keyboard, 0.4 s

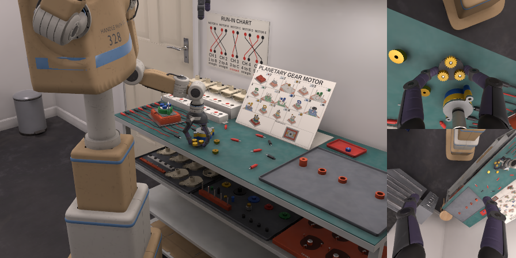R 28 171 1196, 0 100 0, 14 0 99, 126, tips 0 -74 146, 0 74 147. L 7 791 1667, 0 100 0, -90 0 43, 48, tips 0 32 146, 0 -32 146. Base. Camera 809, 0 40 92, 100 1 0

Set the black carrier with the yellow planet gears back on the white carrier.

L> r25 x15
